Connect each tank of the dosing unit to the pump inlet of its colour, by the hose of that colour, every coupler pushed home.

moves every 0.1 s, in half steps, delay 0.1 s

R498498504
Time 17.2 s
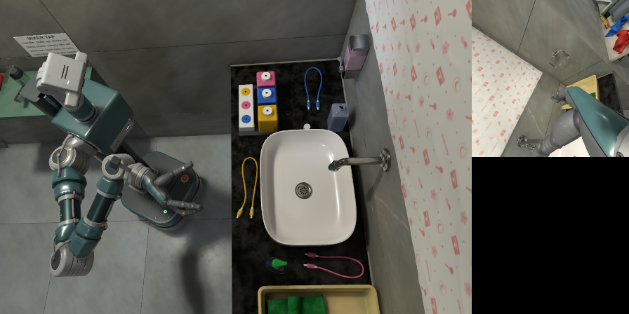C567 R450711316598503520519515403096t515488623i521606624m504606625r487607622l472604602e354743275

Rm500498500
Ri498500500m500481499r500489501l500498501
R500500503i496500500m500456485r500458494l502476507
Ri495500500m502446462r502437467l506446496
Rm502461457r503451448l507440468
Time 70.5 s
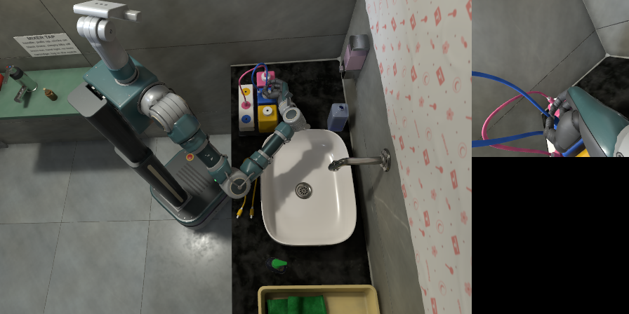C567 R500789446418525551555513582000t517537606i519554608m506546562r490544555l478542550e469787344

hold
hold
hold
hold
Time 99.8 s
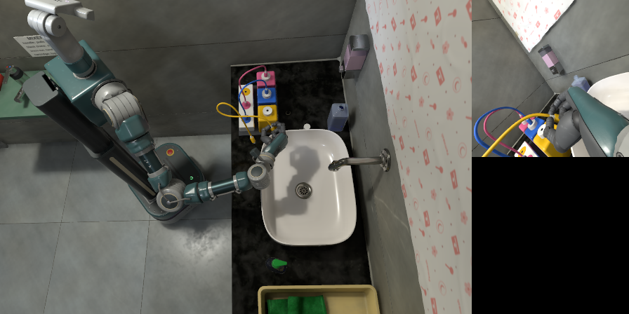C567 R507784401472528592594488533000t518538606i519554608m507546562r490543556l478542551e419783335

R512512521497494502500
hold
R497500502
Rt503521486i505480485m500500499r500500499
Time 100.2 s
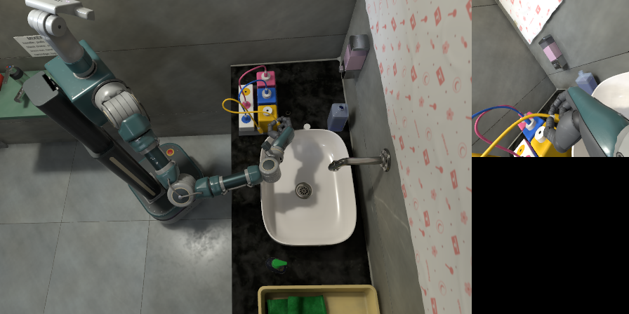C567 R510786405467529590592490537000t518538606i519554608m507546562r490543556l478542551e423783337

Rt503517490i504483489m500500498r500501498l500501499
Rt502512493i503487492
Rm500499500
Rm500500501r500500501
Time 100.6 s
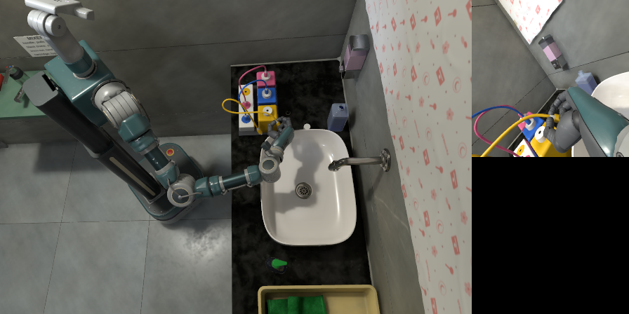C567 R510786405468529590593490537000t517537606i519554608m507546561r490544554l478543550e423783337

hold
hold
hold
Rt502513493m500500501l501499501
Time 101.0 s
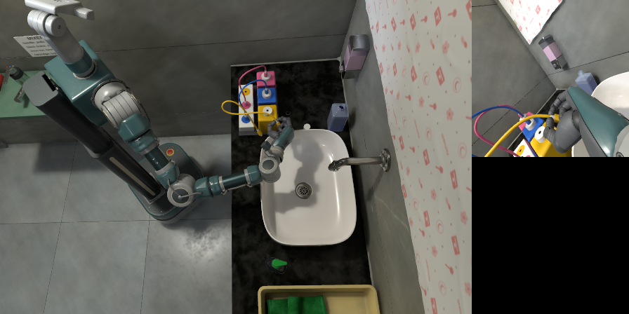C567 R510786405468529590593490537000t517537606i519554608m507546562r490544555l478543550e423783337

hold
hold
hold
hold
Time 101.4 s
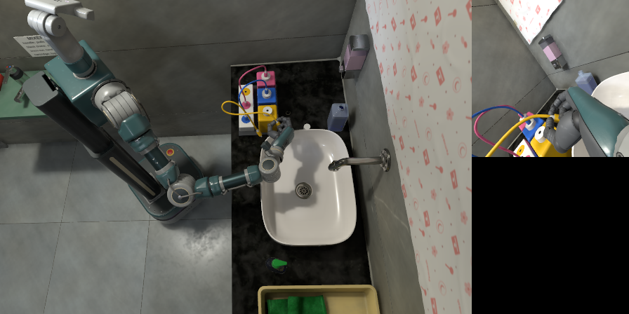C567 R510786405468529590593490537000t517537606i519554608m507545562r490544556l478542551e423783337

hold
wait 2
Rr500497505
Rr499499508
Rr499499509
